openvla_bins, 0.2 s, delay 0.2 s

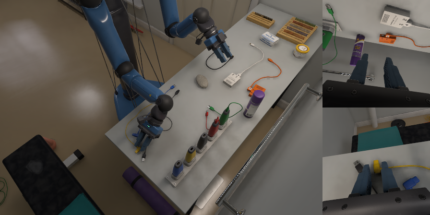R -93 171 949, -48 85 23, -75 -53 40, 25. L 310 -240 1021, 58 78 22, 69 -62 38, 36. Camera 900, -4 -56 -83

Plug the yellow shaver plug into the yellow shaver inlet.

129 129 130 128 128 128 67 128 128 128 128 128 128 97
